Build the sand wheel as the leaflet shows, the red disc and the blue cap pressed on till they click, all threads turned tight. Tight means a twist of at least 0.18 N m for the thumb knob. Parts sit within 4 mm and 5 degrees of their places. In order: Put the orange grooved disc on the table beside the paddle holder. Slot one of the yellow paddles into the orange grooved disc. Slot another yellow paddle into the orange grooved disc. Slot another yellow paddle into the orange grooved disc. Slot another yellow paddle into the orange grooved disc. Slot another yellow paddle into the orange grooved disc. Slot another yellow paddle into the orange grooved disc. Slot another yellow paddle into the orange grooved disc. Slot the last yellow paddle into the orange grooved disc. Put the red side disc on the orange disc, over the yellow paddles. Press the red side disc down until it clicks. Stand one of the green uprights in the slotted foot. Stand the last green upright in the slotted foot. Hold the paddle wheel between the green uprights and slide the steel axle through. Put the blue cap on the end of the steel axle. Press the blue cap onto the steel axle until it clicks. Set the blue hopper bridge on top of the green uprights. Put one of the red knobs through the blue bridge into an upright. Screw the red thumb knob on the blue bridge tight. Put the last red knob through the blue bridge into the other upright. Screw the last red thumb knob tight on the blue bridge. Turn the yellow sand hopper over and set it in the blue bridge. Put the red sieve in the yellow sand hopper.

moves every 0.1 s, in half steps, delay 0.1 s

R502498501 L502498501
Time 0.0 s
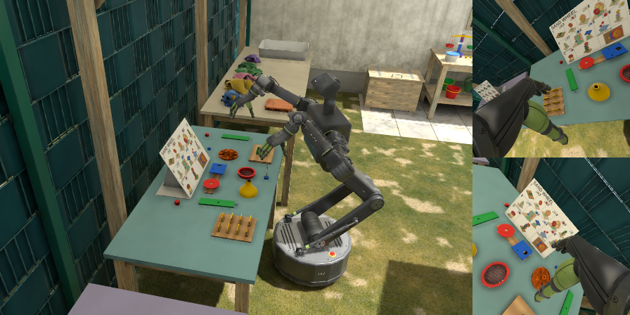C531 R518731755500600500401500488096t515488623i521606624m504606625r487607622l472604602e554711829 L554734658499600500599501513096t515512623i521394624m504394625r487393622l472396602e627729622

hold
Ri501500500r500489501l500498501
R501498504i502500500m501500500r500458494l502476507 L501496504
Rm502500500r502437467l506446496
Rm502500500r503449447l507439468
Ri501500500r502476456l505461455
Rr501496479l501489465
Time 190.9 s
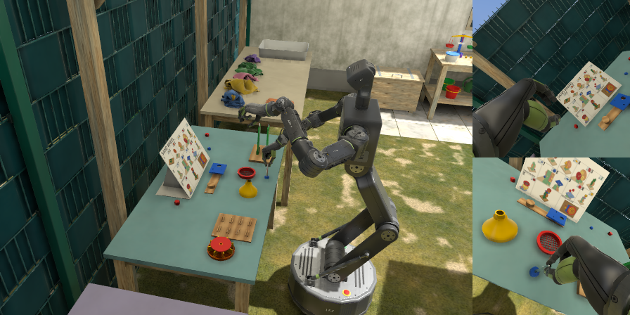C531 R555792730495597476402500521000t514537624i516554626m506544565r491541557l479540552e630752794 L520694663456588516575547454027t515474624i524432626m506432625r491460566l479461560e584695579

R513516548467500509500e567476548
R513524548477500506500e553480535
R512530546488500503500t503513496i502488496m500501499r500501499l500501499e539488523
R510534539494500502500
R508536531498500501500
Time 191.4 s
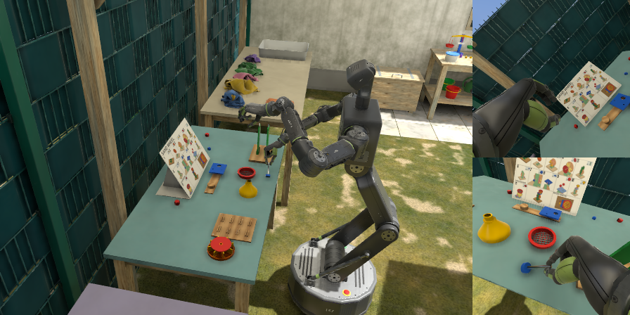C531 R557798743490589456402499522000t515537624i516554626m506545562r490542556l478541551e647747805 L520694664456588516575547454027t515474624i524432626m506432625r491460566l479461560e584696579

R507536525
R505534517
R505530511
R503522505
R503516503
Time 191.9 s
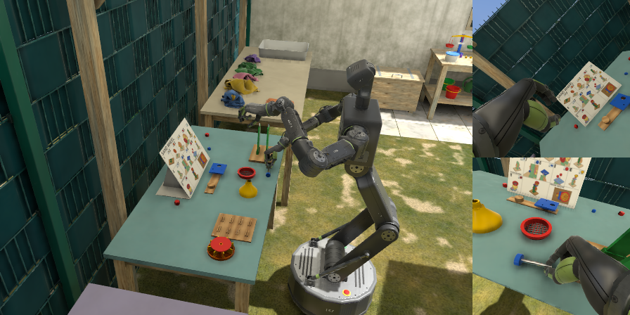C531 R558808748490589455402499521000t515537624i517555626m506545562r490542556l478542551e650748806 L520694664456588516575547454027t515474624i524432626m506432625r491460566l479461560e584696579

R502510501
R502504501
hold
hold
hold
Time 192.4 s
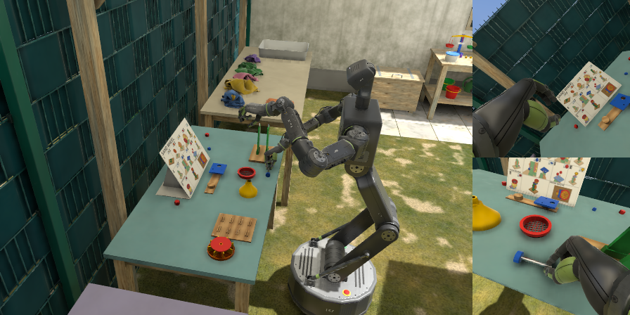C531 R559809748489589455402499521000t516537624i517555626m506545562r490542556l478542551e650749805 L520694664455588516575547454027t515474624i524432626m506432625r491460566l479461560e584696579

Rt500506498i501493498
Rt500501500i500500501
Rt500498500i500502500
R502502499t500495500i500504499
Rt500489500i499511499m500499503r500499502l500499501
Rt499488500i498513497m500499506r500497503l501497503
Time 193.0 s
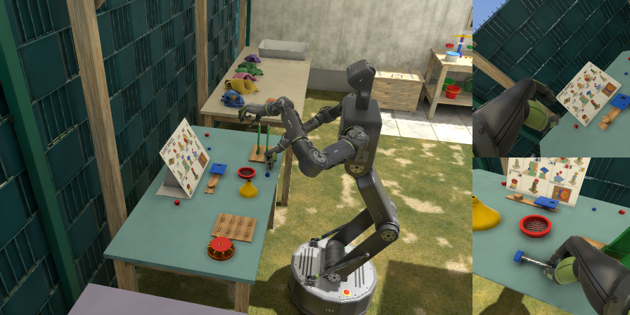C531 R558809748489589455402499522000t516536624i516556627m506545562r490542556l478542551e650749805 L520694664456588516575547454027t515474624i524432626m506432625r491460566l479461560e584696579

Rt499489500i498513497m500499508r500499506l500499504
Rt498491500m500500504l500499503
Ri500500501m500500502r500500503l501500506
Rt497495500i500496502m500500502r500500502
Rr500500502
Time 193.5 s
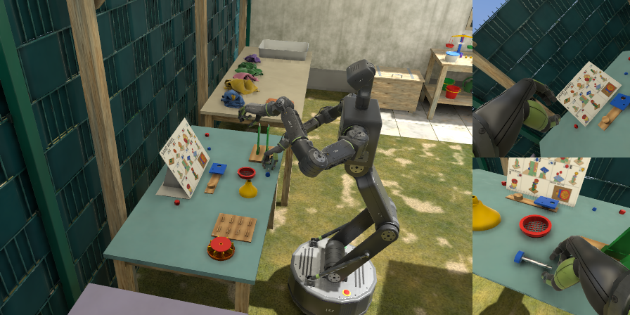C531 R558810748489589455402499522018t516525624i515571624m506544569r490540562l478539556e650749805 L520694664456588516575547454027t515474624i524432626m506432625r491460566l479461560e584696579

Rt498501501i500498501m500500504r500500504
R504494499t499503501i500497500r500500503
R504480499t500504501
R502458499t500503499i500495499
R500440500t501514496i502486496m500500499r500500498l500500499
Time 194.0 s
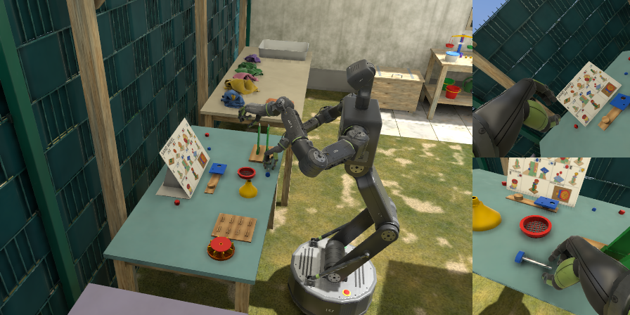C531 R559808748490589455402499522015t515525625i515566626m507544574r490540566l479540559e650748806 L520694664456588516575547454027t515474624i524432626m506432625r491460566l479461560e584696579

R502446499t500502500i500501500m500500501r499500500l500499500
R502472499i500504501r500500501
Rr500500501l500500501
hold
hold
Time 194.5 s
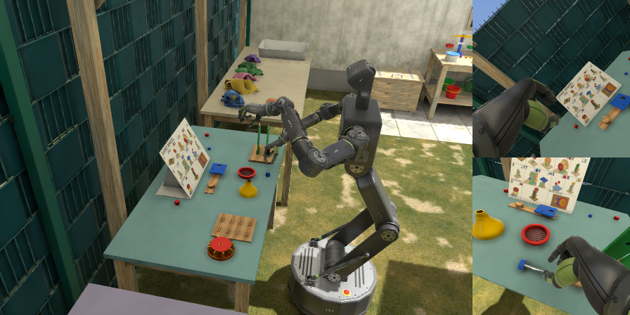C531 R559799748490589455402499522010t515529624i516565625m507544575r490540566l479539560e650744808 L520694664456588516575547454027t515474624i524432626m506432625r491460566l479461560e584696579

hold
hold
R501498498
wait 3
Rt500499500i499503500
Rt500491501i500512502m499500508
Rt500476502i502523502m498514534
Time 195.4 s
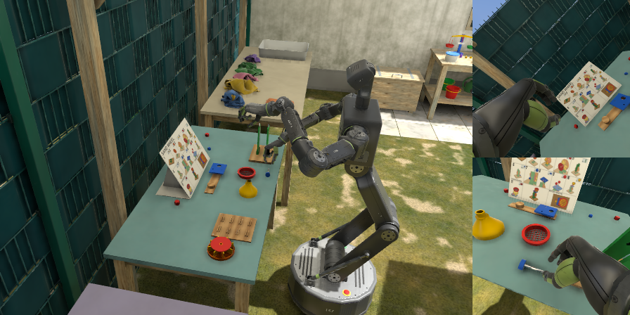C531 R559799748490589455402499521012t515528625i515566625m507544575r490540566l479539560e650745808 L520694664456588516575547454027t515474624i524432626m506432625r491460566l479461560e584696579

Rt500466499i505529500m498538547
Rt501472498i507527497m499557539
Rt501481497i506518497m502543518
Rm502525502
Rt500496499i502503499m501512499
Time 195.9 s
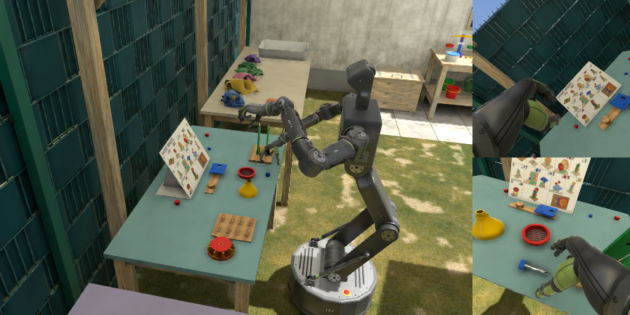C531 R559799748490589455402499521092t515491624i522603625m505594626r490540566l479539560e650745808 L520694664456588516575547454027t515474624i524432626m506432625r491460566l479461560e584696579

hold
hold
R506498490502492501500t500511501i500489500m500488500
R508496477507482504500m500488500
R514492459513470509500t500515501m500488500
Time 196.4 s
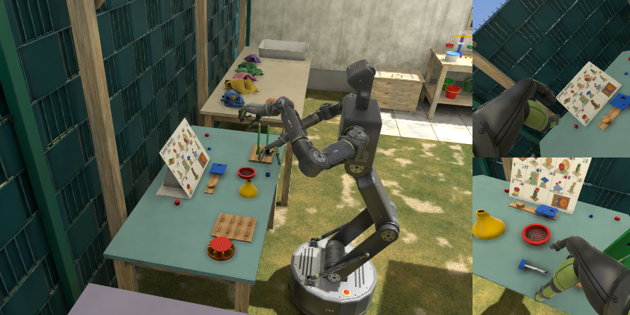C531 R559799747490589456402499519096t515490624i524600626m506603625r490540566l479539560e650744808 L520694664456588516575547454027t515474624i524432626m506432625r491460566l479461560e584696579

R518490443518460512500t500512500i500491499m500488500
R522490434520452511500t500513500i500488500m500488500e466490497
R523490430520448511500t500513500i500488500m500488500
R523490432520446513500t500512500i500488500m500488500
R521492439520448513500t500510500i500488500m500488500
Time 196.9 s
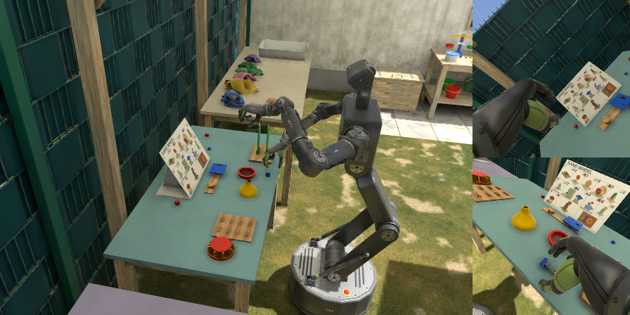C531 R564797732496595468403489480055t515511624i523581625m506582625r490540566l479539560e643743807 L520694664455588516575547454027t515474624i524432626m506432625r491460566l479461560e584695579

R509492456519448509500t500509500i500490500m500489500
R496494476518446506500t500508500i500495500m500495500
R482496496518444504500t500503500i500497500m500496500
R474498511518444504500i500499500m500499500
R472496518517444502500t500506499i500495499m500495499r500500499l500500499
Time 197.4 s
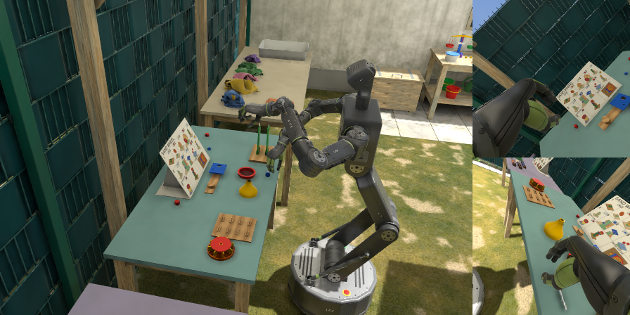C531 R564796723500599485426490433029t515525625i523569625m506569625r490540566l479539560e629736805 L520694663456588516575547454027t515474624i524432626m506432625r491460566l479461560e584696579

R472496520517446502500t500501500i500499500m500499500r500501500l501500500
R474496517515448502500t500508498i500496499m500496499r500500499l500500499
R477498514515450502500t500499500i500502500m501502500r500500501l500500501
R484496510511462501500
R489496507506476500500i500503501
